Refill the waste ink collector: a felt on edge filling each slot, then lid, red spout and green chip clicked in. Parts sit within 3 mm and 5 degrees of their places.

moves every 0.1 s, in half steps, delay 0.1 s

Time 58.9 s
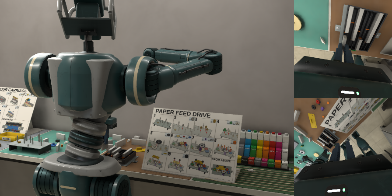C509 R507572673500600500558500419019e566523628 L451628690500600500593500463007e381550702

hold
hold
hold
L498508500
L498518500502500498500
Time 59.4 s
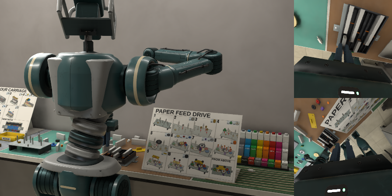C509 R507572673500600500558500419019e566523628 L453630690500600500594500467007e383552701

L498526500
L500528500
L500528500
L500524500
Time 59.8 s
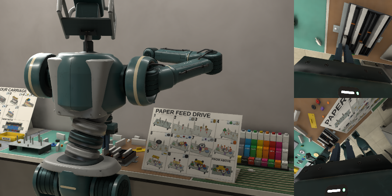C509 R507572673500600500558500419019e566523628 L452634690500600501594500467007e383555701

L500518500
L500514500500500500511
L500508500
hold
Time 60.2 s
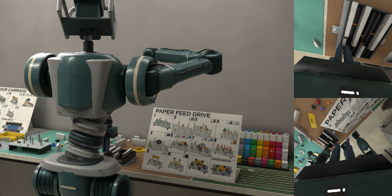C509 R507572673500600500558500419019e566523628 L452639690500600501594500467008e383557700

hold
hold
hold
L500482502500502500500
L501466506500508500511e497474506
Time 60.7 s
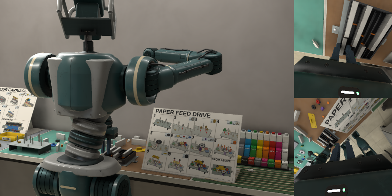C509 R507572673500600500558500419019e566523628 L452639690500600501594500467018e383557700

L501462528500524500500e495464507
L500468550498540502500
L501478573498552502500
L502488581500556500500
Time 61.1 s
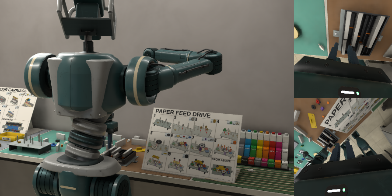C509 R507572673500600500558500419019e566523628 L452632695500600501587500452029e383551702

L502496585500558500500
L502500585500558500500
L502502585500558500500
L502506585500558500500
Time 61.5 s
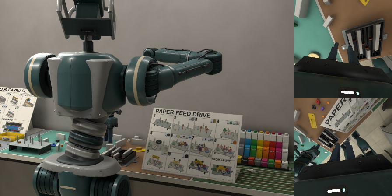C509 R507572673500600500558500419019e566523628 L453630713500600500561500420029e384549702

L501514577500556500500e526506501
L500522563502548500500e528508501
L502526536502532500500
L500528514500516500500
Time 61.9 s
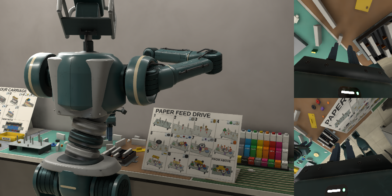C509 R507572673500600500558500419019e566523628 L453633729500600500525500403029e389550702

L500516504
hold
L500500500502500500500
hold
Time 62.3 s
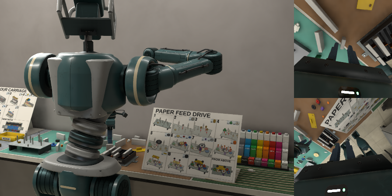C509 R507572673500600500558500419019e566523628 L453637731500600500518500402029e391553702

hold
L500508500500500500490
L500518500500498500500
L500522500
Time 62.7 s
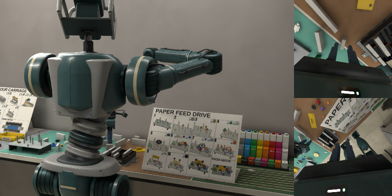C509 R507572673500600500558500419019e566523628 L453637731500600500518500402029e391553702

L500518500
L500512500
L500508500
hold
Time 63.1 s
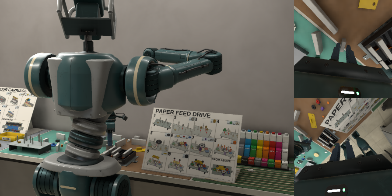C509 R507572673500600500558500419019e566523628 L453641731500600500519500402019e392555702

hold
L500498500500500500480
hold
L500500500
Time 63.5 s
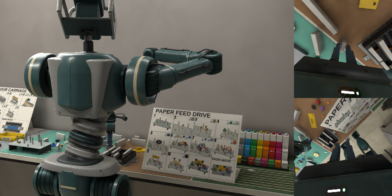C509 R507572673500600500558500419019e566523628 L453641731500600500519500402014e392555702

hold
hold
hold
L500482500
L500462498500498500500
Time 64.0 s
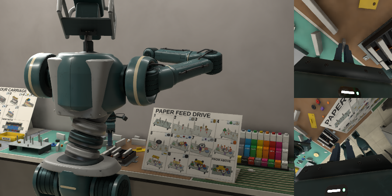C509 R507572673500600500558500419019e566523628 L453641731500600500519500402008e392555702

L502436486500486500500
L504428468500472500500e475456505
L505442440500456500500e475462503
L508462414500444500500e484472502
